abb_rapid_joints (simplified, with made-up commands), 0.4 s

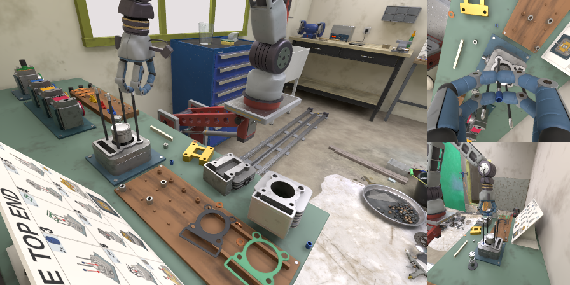R joints 98 23 104 -6 50 -35, 192 -534 230, -8 -5 -100, 51 -86 0, 0, tips 18 -8 130, 18 5 130, -18 12 131, -18 -11 131. Torso joints 395. Camera 717 -840 445, -53 66 -53, 75 66 7
MoveAbsJ [98.1,22.7,103.6,-5.7,50.5,-35.0], v10, fine, tool0;
g_MoveTo 0.0;
Set_thumb [18.4,-7.7,129.9];
Set_index [18.4,5.4,129.9];
Set_middle [-18.4,11.6,130.7];
Set_ring [-18.4,-11.4,130.7];
Set_torso [394.7];

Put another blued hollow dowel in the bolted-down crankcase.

MoveAbsJ [98.2,23.6,104.3,-5.9,48.9,-34.8], v30, fine, tool0;
Set_thumb [18.4,-5.6,129.2];
Set_index [18.4,3.2,128.3];
Set_middle [-18.4,7.5,129.0];
Set_ring [-18.4,-7.3,129.0];
